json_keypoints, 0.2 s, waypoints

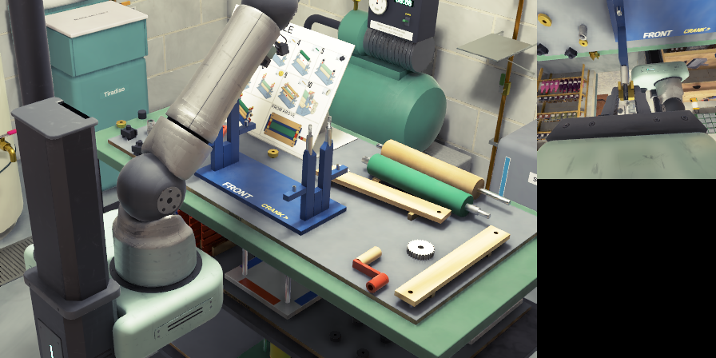R 426 240 220, -69 0 -72, 0 -100 0, 26. Base. Camera -645 -963 904, 62 61 -50, 71 -70 2
{"arm": {"points": [509.0, 239.9, 306.6, 425.7, 262.9, 220.3, 425.6, 217.2, 220.4]}, "base": [0.0, 0.0, 0.000]}

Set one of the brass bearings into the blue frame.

{"arm": {"points": [509.8, 239.8, 289.9, 426.6, 250.1, 203.4, 426.6, 230.1, 203.4]}, "base": [0.0, -0.1, 0.000]}
